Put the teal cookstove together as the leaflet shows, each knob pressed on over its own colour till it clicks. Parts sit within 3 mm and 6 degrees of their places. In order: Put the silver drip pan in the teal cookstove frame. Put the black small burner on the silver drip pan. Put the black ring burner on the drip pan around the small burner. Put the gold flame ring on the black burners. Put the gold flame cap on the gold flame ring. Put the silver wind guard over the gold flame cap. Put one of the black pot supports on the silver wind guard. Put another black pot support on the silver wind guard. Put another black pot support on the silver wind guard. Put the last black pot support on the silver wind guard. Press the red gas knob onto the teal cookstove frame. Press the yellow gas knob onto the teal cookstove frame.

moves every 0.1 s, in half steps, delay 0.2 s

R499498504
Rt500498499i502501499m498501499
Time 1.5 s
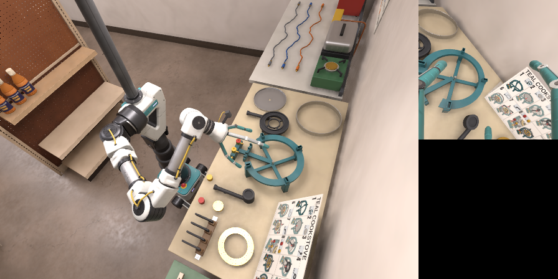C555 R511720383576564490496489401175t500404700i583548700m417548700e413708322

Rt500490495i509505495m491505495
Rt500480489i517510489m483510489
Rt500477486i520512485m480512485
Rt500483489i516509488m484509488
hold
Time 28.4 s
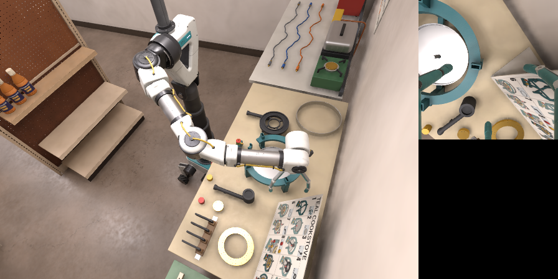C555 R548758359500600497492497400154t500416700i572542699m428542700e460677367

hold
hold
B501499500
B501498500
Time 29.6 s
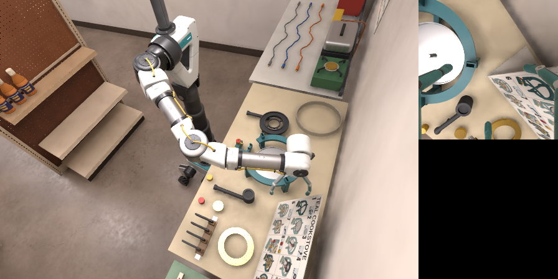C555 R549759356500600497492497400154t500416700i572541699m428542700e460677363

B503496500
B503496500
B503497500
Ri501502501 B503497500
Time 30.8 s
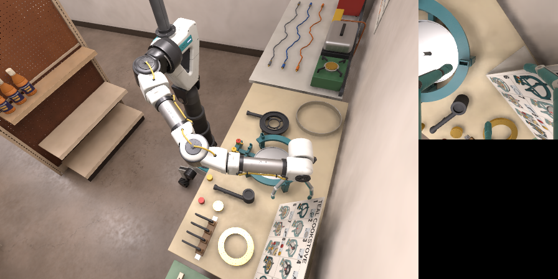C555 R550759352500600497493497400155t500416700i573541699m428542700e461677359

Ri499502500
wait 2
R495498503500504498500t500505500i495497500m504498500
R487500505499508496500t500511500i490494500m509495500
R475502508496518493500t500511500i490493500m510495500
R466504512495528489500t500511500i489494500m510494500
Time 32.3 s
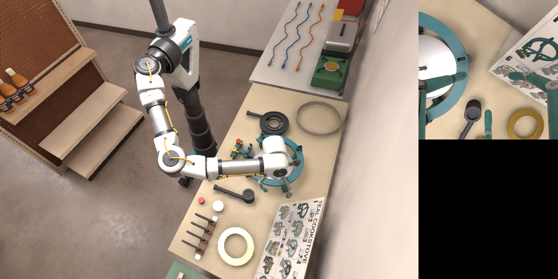C555 R536762355514598490453498412087t500449700i542525699m456525700e437680351

R446520514505544487500t500502500i499500500m502499500
R446522514507544486500
R446522514508544488500
R448524514508544488500
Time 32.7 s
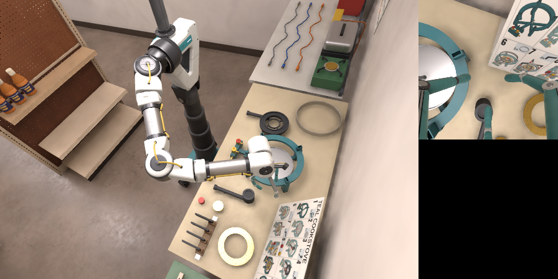C555 R528766356520597487432504427077t500454699i538522699m461523699e426682349

R446524514510546488500
R447524512510546488500
R445524512510544488500
R446524514510544488500
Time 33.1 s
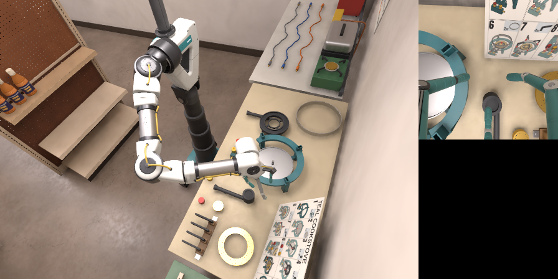C555 R520770358523596486416513447082t500453700i541524699m459524700e416684349

R446524514510544488500
R448526514511544487500
R452534513510540488500
R458542512510534490500
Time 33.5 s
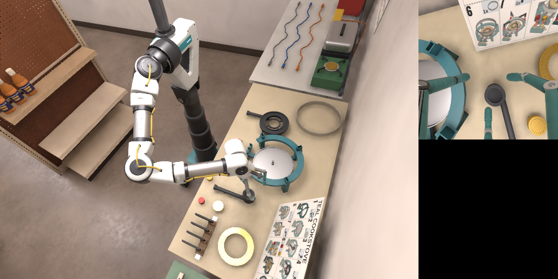C555 R511774360527595485407521470082t500452700i541524699m459524700e407684350

R471544509506522492500
R485540505
R497526503500504498500
hold
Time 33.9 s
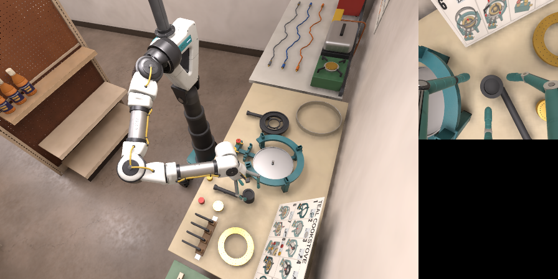C555 R505781361529594484405528489082t500452700i541524699m459524700e402686351

hold
hold
hold
R498506502
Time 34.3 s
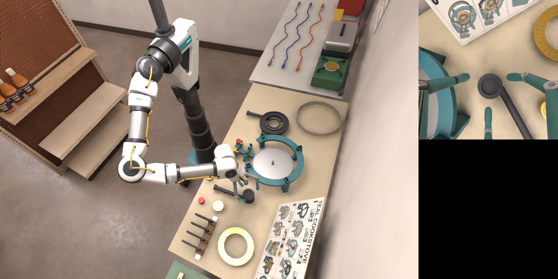C555 R505784361530594484405528490082t500452700i541524699m459524700e402687351

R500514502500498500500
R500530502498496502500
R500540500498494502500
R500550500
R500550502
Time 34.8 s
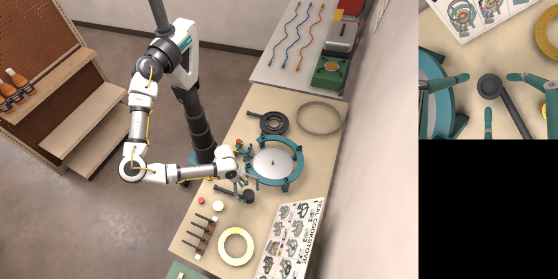C555 R505787361529594484405528488082t500452700i541524699m459524700e403689351

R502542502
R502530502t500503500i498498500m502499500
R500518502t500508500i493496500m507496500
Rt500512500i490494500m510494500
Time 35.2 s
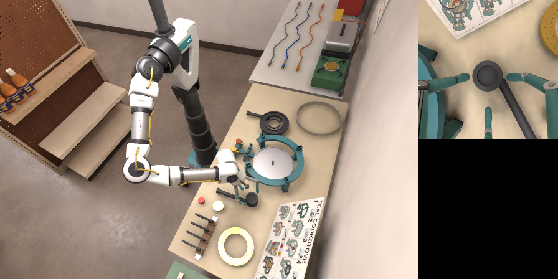C555 R505795361529594484405527487082t500453700i541524699m459524700e404692353

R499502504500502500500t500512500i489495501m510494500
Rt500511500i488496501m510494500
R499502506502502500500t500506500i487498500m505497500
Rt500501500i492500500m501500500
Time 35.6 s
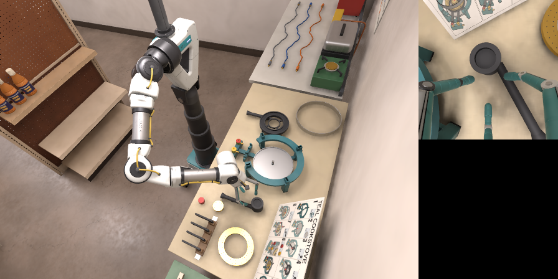C555 R505796360529594483405527487061t500466700i538517700m470518700e405692353

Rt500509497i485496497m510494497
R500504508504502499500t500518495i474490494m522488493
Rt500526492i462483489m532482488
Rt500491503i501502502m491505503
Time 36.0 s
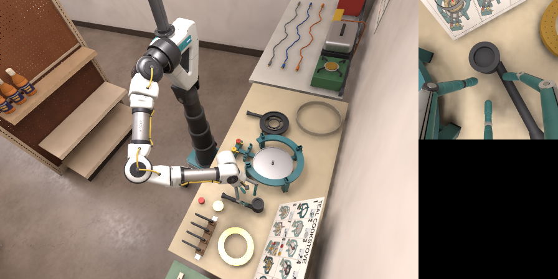C555 R505796360529594483405527488042t500476698i530515699m479512698e405693353

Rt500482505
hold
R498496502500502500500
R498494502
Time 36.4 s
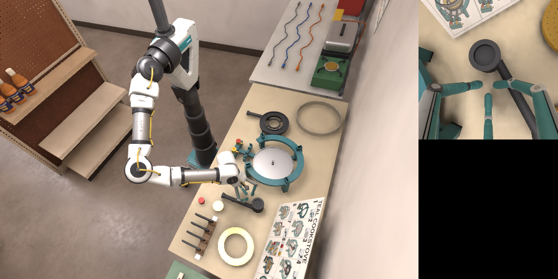C555 R505797361529594484405528489039t500473699i522513699m478513699e405693353

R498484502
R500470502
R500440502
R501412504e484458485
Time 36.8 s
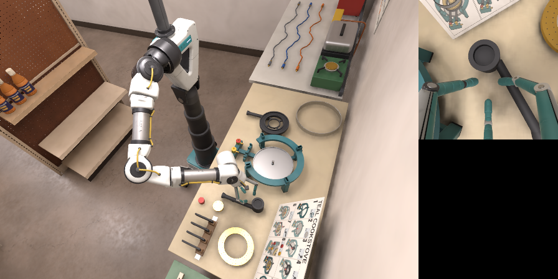C555 R505796361529594484404528490044t500471699i524514699m475515700e404692353

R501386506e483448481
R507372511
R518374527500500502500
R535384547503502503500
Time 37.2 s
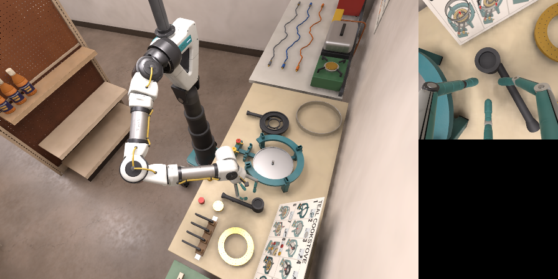C555 R506782361529594484405528490044t500471699i524514699m475515700e402685350

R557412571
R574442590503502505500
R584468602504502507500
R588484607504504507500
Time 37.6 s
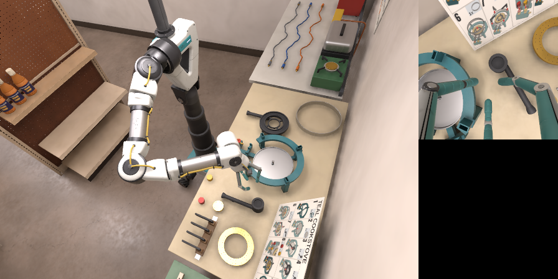C555 R512764368528595485404527491044t500471699i524514699m475515700e411684349

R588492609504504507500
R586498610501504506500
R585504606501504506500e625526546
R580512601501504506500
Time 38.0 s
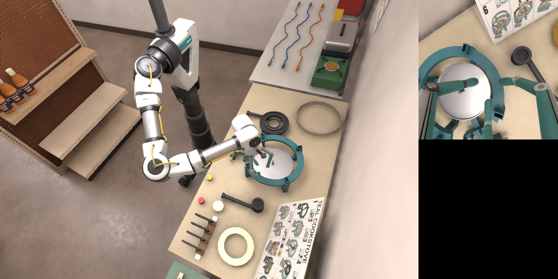C555 R526762385524596487403523493044t500471699i524514699m475515700e433691354

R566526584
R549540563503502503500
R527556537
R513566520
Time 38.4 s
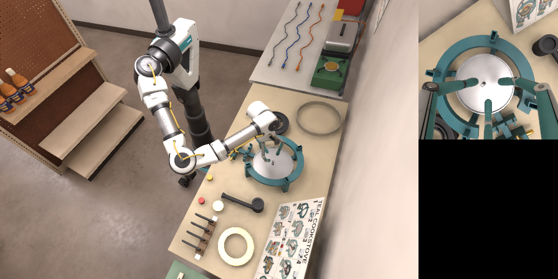C555 R539765400520597487402520495044t500471699i524514699m475515700e451695362

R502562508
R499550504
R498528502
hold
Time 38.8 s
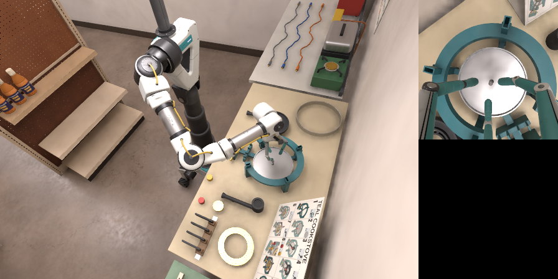C555 R541775403519597488402519496044t500471699i524514699m475515700e452700365

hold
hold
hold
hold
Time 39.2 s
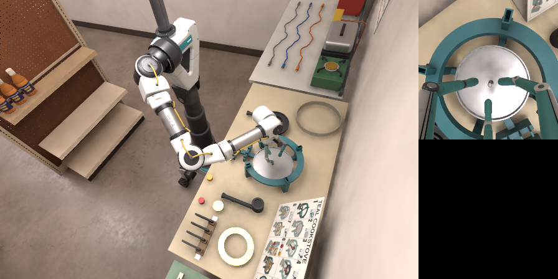C555 R541778403520597488402519496044t500471699i524514699m475515700e452700365

hold
R500498502
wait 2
R498486502
R498474500t500497500i503501500m498501500
R491460486498500498500t500491500i508504500m493504500
R480454464498498498500t500486500i512507500m488507500
R464464432497498497500t500485500i513508500m487508500
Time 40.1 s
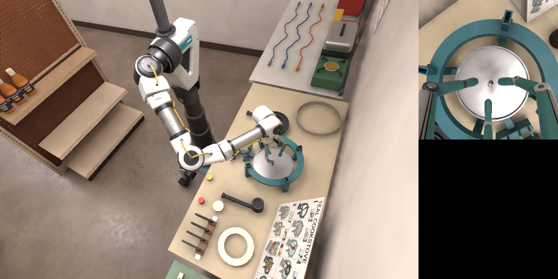C555 R541776403520597488402520496048t500469699i526515699m474515700e451699364

R452478406497498495500
R444492390497498495500
R441498384496496493500i502501500m498501500
R441500382496496493500
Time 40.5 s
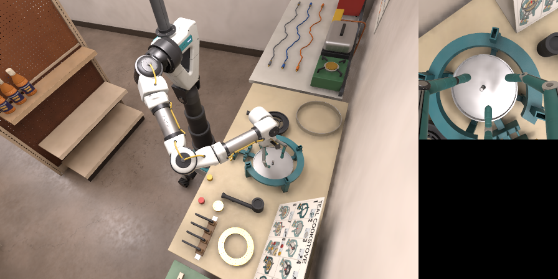C555 R536771392522597487403522494080t500453699i540523699m460523700e440695357

R441502382494496493500
R441500382494498493500
R441500384495498495500
R444508389497498495500
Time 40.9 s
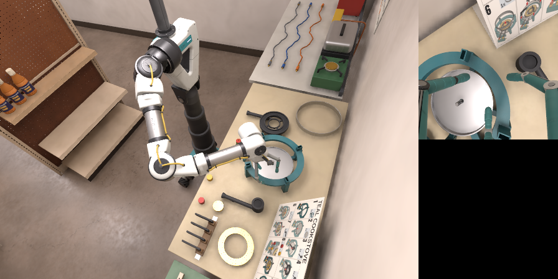C555 R526771372526595485404525492082t500453699i541524699m459524700e422690351

R448520397497498495500
R462542422497498495500
R475560450
R487562478
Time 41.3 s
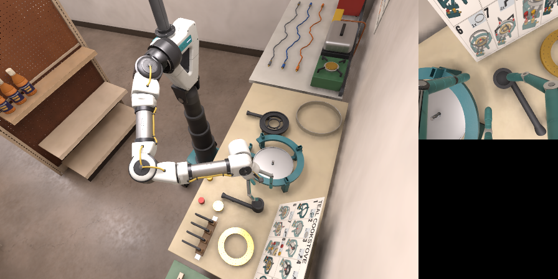C555 R517773353529594483405528490082t500453699i541524699m459524700e409686350

R495550495
R498528502
R499512504
hold
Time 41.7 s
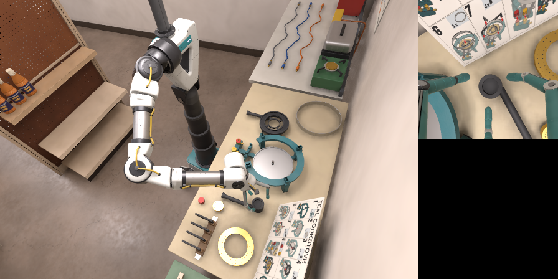C555 R515783348530594483405529490082t500453699i541524699m459524700e408688351

hold
hold
R500510502500498500500
R500524502498496500500
R500546502
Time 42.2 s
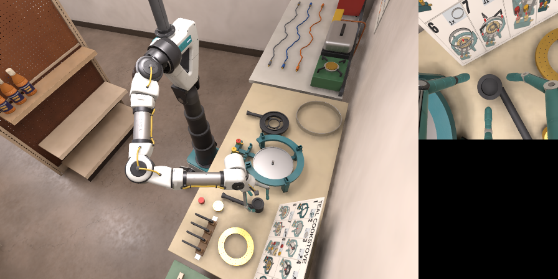C555 R515784349531594483405529490082t500453699i541524699m459524700e408689351

R502558502
R502556502500498500500
R502548502t500503500i498498500m502498500
R500528502t500508500i493496500m507496500
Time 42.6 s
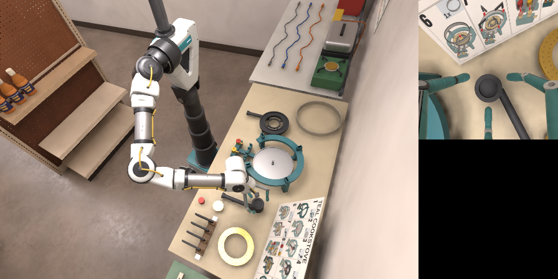C555 R515791348530594483405529488082t500453699i541524699m459524700e410692352

Rt500512500i490494500m510494500
Rt500512500i490494500m511494500
R500498502500502500500t500511500i490494500m510494500
Rt500507498i491495498m510494497
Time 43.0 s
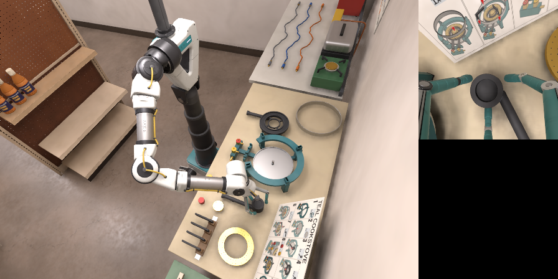C555 R516796348531594483405529487063t500463699i533519699m467519700e411694353

Rt500518495i477487493m525485492
R498498502500502500500t500530490i464480486m539476485
Ri463480486m539476485
R499496504500502498500
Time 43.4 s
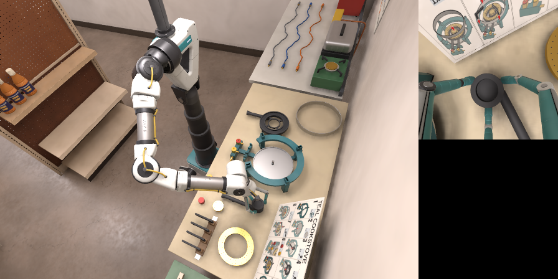C555 R516797348530594483405528488056t500466699i529516699m469518699e411694353

Rm537476486e497492497
R499496504500502498500i463480486
hold
R498496502500502498500
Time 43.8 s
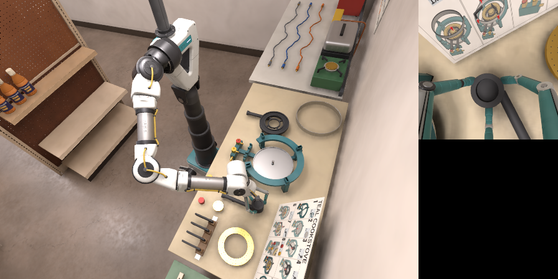C555 R516797348530594483405528489055t500467698i529516699m470519699e412694353

R498494502
R498484502i462481486m536475486
R499472504
R501460504
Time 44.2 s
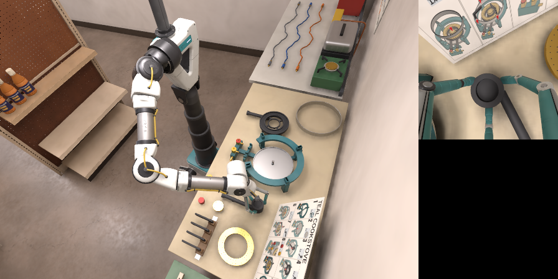C555 R515796348530594483405528489055t500467698i529516699m470519699e412693353

R501458504m537474485
R501468504
R499476504t500526493i465477486m539474485
hold
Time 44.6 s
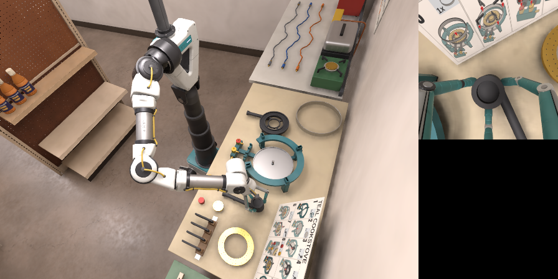C555 R516791348531594483405529490053t500469697i526519699m469518699e410691352

Ri467475486m540476484
hold
hold
R498482502
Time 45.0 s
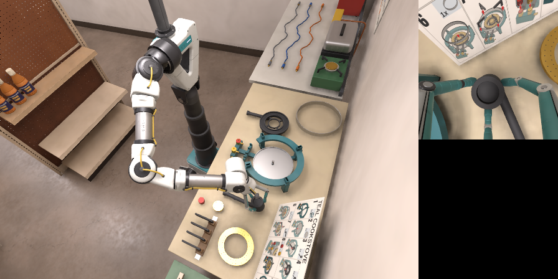C555 R516790348531594483405529490053t500469698i526519699m469518699e410691352

R498466502
R498436502
R499408506502502502500t500525493i467475485m540476484
R505384515
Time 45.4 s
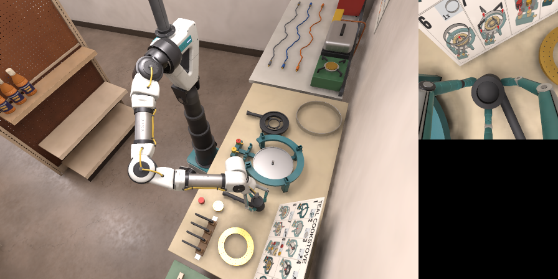C555 R515787348531594483405529490053t500469698i526519699m469518699e409689351

R510374528503502503500
R525386556501500506500
R537408582502502508500
R548440606504502507500
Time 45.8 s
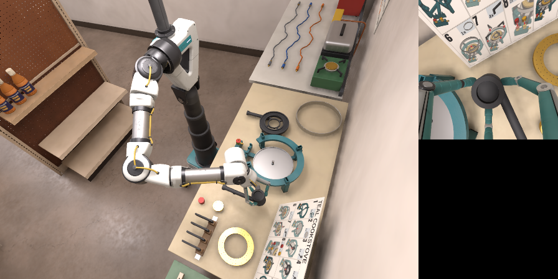C555 R517768352530594483405529491053t500468698i527518699m470518699e409684349

R553464619504502507500
R557482625504502507500
R555490627504502507500e602526524
R558492629504504507500e605524530
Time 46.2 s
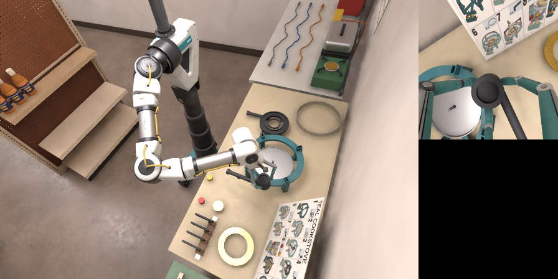C555 R526762369527595485404526492053t500468698i527518699m470518699e423687350

R557494627504504507500i467475485m539477484
R554500623504502507500
R551508616503502505500
R540522596503502505500
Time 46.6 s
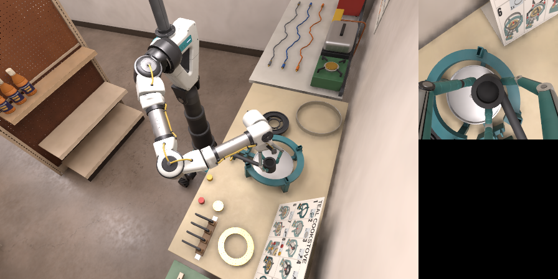C555 R535762389523596486403522495053t500468698i527517699m470519699e441691356

R529538573
R516554544
R507562523
R502556508
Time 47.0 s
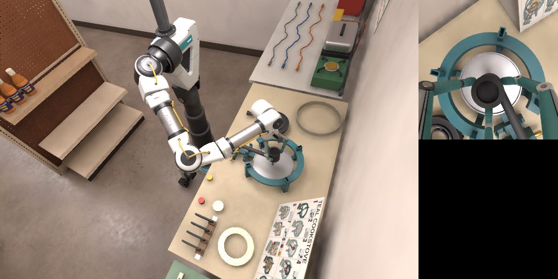C555 R541768403520597487402520496053t500468698i528517699m470518699e452696363

R497544505
R498524502
Rt500526494i466476485m538476485
hold
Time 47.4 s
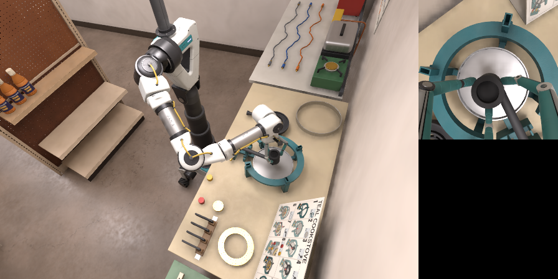C555 R542777403521597487402520496053t500468698i528517699m471519699e452700365

hold
hold
R499494504501498504500
R499496504501494504500
R501498504503492505500
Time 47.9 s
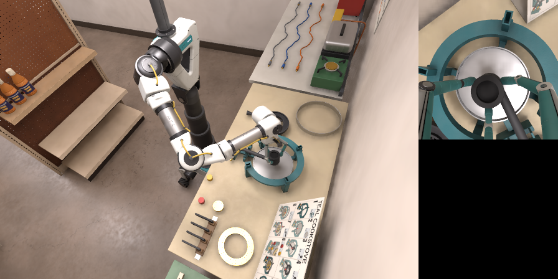C555 R542777403521597487402520496053t500467698i528516699m471518699e452700365

R501502504504492507500
R500502502504492507500m537476484
R499504504
R499504504501494504500
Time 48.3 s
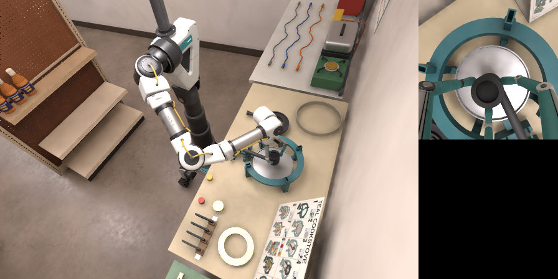C555 R542778403518598490402518492053t500467698i528516699m471518699e452700365

R498506502
R498510502
R498512502
R497514505
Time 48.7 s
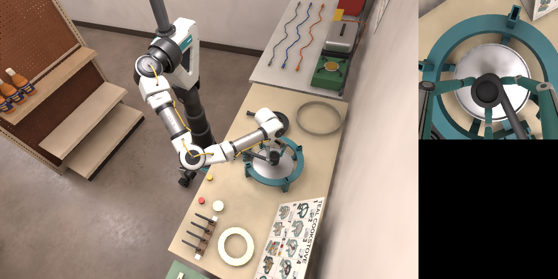C555 R542780403517598491402516490053t500467698i528516699m471518699e453700366

R498514502
R498508502
hold
hold
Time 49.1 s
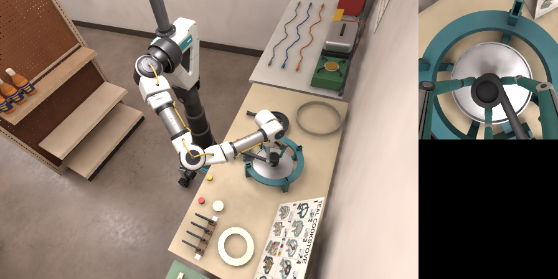C555 R542783404517598491402516489053t500467698i528516699m471518699e452702366

hold
R498502502
R498510502
R498516502m537475484
R499520504500500500500t500520496i474482490m528481490
